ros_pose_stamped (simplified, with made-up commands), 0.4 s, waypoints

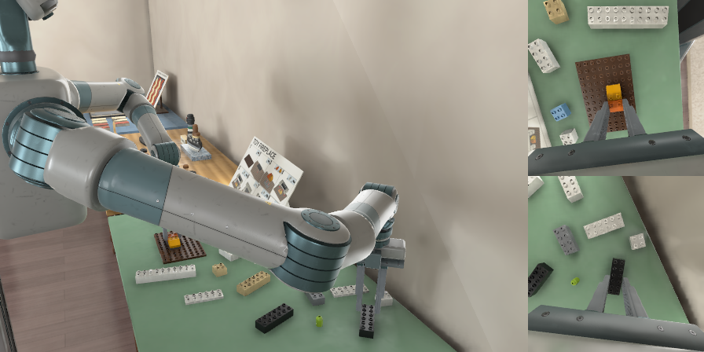R 657 -372 53, 0 0 -100, 72 -70 0, 29. L 400 228 36, 0 0 -100, -99 16 0, 30. Base. Camera 19 -996 675, 47 81 -34, 86 -50 0
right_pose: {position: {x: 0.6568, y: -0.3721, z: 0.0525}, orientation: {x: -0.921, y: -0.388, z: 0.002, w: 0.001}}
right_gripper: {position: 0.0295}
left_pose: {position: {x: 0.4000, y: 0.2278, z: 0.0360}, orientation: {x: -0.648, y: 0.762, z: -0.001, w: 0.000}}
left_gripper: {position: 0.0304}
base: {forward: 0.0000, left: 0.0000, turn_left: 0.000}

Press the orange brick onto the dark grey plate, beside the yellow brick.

right_pose: {position: {x: 0.6569, y: -0.3721, z: 0.0524}, orientation: {x: -0.921, y: -0.388, z: 0.002, w: 0.001}}
left_pose: {position: {x: 0.4016, y: 0.2280, z: 0.0342}, orientation: {x: -0.647, y: 0.762, z: 0.000, w: 0.000}}
left_gripper: {position: 0.0000}
